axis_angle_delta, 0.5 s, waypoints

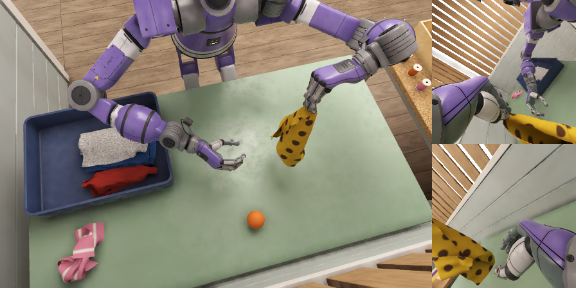R 468 -25 154, -8 96 -29, 100 8 -1, 33, tips 15 22 124, 21 70 126, 4 70 125, -12 71 122. L 469 147 392, 32 -39 -87, 15 92 -35, 0, tips 14 -44 124, 23 -51 126, 3 -48 126, -12 -47 121. Base. Camera 766 -184 1040, -36 10 -93, 25 97 1

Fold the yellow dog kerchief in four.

right position: 1.6 2.5 1.4; rotation: 0.23 0.08 0.97 16.6; gripper: 2.1; thumb: 0.1 1.0 -0.1; index: 0.0 -0.7 -0.2; middle: 0.0 -0.5 0.0; ring: 0.0 -0.2 0.0
left position: 0.1 0.0 0.0; rotation: 0.66 0.59 -0.46 0.4; thumb: 0.5 -2.8 -1.4; index: -0.4 1.9 -0.9; middle: 0.2 1.0 -0.5; ring: 0.0 0.0 0.0
base: 0.0 0.0 0.0
